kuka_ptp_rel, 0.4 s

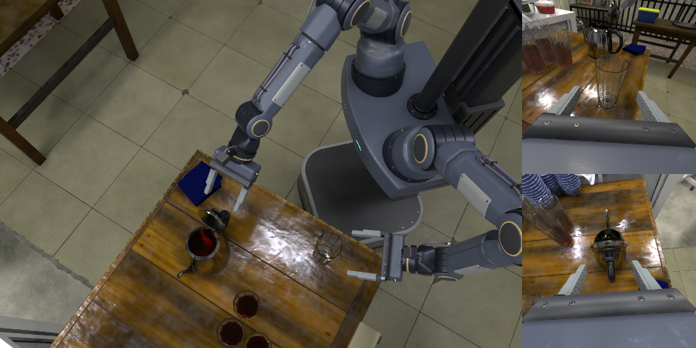R joints -44 58 -20 77 30 19 141, 598 168 970, 47 47 -75, 71 -71 0, 77. L joints 80 33 -1 130 75 64 -3, 296 365 878, 84 -39 -37, -42 -91 0, 97. Torso joints 520. Camera 597 536 1968, -10 -38 -92, -97 23 1

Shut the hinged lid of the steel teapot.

R: PTP_REL {A1 0.24, A2 1.65, A3 0.06, A4 -1.21, A5 0.12, A6 -0.55, A7 -0.12}
R: GRIP(71.0)
